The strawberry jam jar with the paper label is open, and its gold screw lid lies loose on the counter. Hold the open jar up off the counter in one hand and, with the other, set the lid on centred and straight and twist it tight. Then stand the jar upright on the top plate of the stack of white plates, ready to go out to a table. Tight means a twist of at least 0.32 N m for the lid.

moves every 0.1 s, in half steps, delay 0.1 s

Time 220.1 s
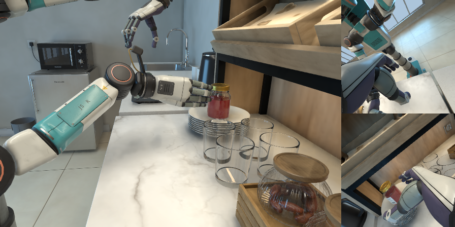C519 R515535418550526583585501448093t515490622i521603619m504605623r487606620l472601598e422551332 L475505454498600502592501540076t515498622i521408622m504407623r488407619l472408603e428455491

R497498500
hold
L501500498
L501500498
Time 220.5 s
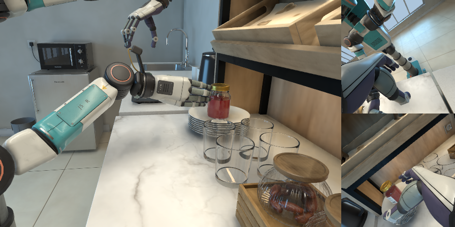C519 R515535419550526583585501448093t515490622i521603619m504605623r487606620l472601598e422551332 L475505454498600502592501540076t515498622i521408622m504407623r488407619l472408603e428455491

R498498499
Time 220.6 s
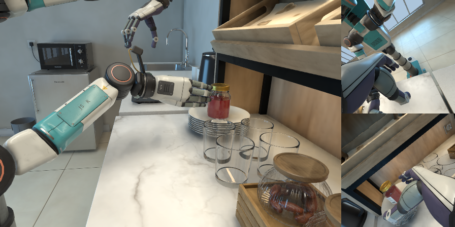C519 R515535418550526583585501448093t515490622i521603619m504605623r487606620l472601598e422551332 L475505454498600502592501540076t515498622i521408622m504407623r488407619l472408603e428455491

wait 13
R499500502 L499500502
R499500504
done
